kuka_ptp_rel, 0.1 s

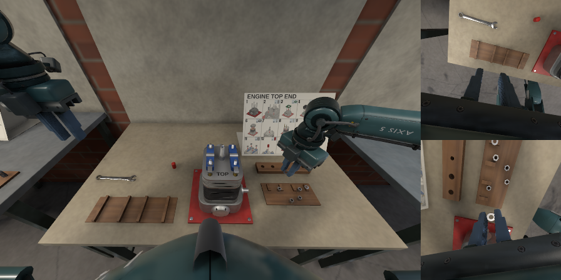R joints 102 61 -105 120 -88 84 -57, 390 -251 156, 1 -1 -100, -90 -43 -1, 14. L joints 107 70 -80 111 107 -112 -135, 374 331 317, -1 0 -100, 0 -100 0, 29. Torso joints 351. Base. Head 0 41. Camera 113 0 527, 75 0 -66, 0 -100 0

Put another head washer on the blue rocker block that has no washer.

R: PTP_REL {A1 1.61, A2 -3.66, A3 0.74, A4 -1.35, A5 2.46, A6 0.85, A7 -5.83}
R: GRIP(0.0)
